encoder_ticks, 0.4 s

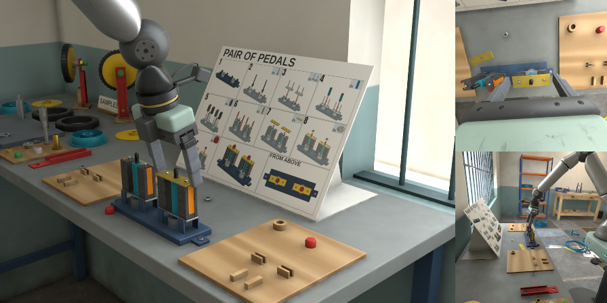R joints 48 31 17 110 -3 29 -32, 489 -271 871, 23 0 -97, 0 -100 0, 90. Torso joints 483. Camera -54 -1015 1196, 63 71 -30, 75 -67 -1
2598,2405,2245,3304,2018,2373,1683,90,483

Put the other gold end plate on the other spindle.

2594,2377,2252,3292,2010,2419,1720,90,483
